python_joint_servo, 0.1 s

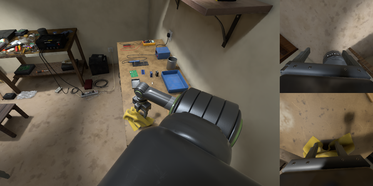R joints -5 41 97 41 -91 103, 368 -457 23, 0 0 -100, -99 16 0, 58. L joints 44 8 50 10 -93 5, 640 233 58, 0 0 -100, 0 -100 0, 110. Torso joints 789. Head -54 47. Camera 102 -66 719, 39 -55 -73, -81 -58 0
right.servo_j([-0.080, 0.707, 1.698, 0.709, -1.586, 1.790])
right.gripper.move(0.058)
left.servo_j([0.764, 0.140, 0.871, 0.169, -1.617, 0.086])
left.gripper.move(0.110)
torso.move(0.789)
head.move(-0.949, 0.821)

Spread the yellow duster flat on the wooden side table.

right.servo_j([-0.079, 0.688, 1.675, 0.688, -1.569, 1.773])
head.move(-0.950, 0.820)
